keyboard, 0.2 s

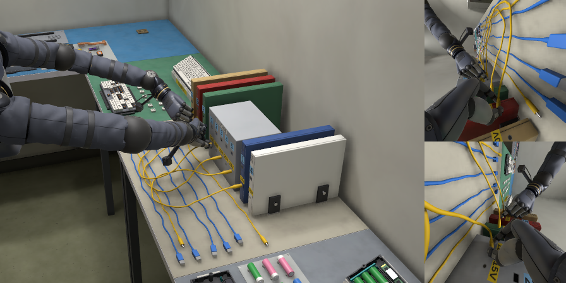R -6 915 1560, 71 60 38, -47 -1 88, 1, tips 19 37 123, 15 62 126, 7 45 63, -10 43 56, -22 41 51. L -60 917 1701, 78 61 12, -15 0 99, 2, tips 18 -36 124, 17 -62 126, 7 -45 63, -10 -43 56, -22 -42 51. Base. Camera 983, 0 50 86, 100 -1 0

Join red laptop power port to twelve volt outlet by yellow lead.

R> a7 r7 s3 e1 z5 thumb -2 -2 1 index 0 1 0 middle 0 0 4 ring 0 -1 3 little 0 -1 4 L> a7 r7 s1 z7 thumb -2 3 0 index 0 -1 0 middle 0 -1 4 ring 0 1 3 little 0 2 2
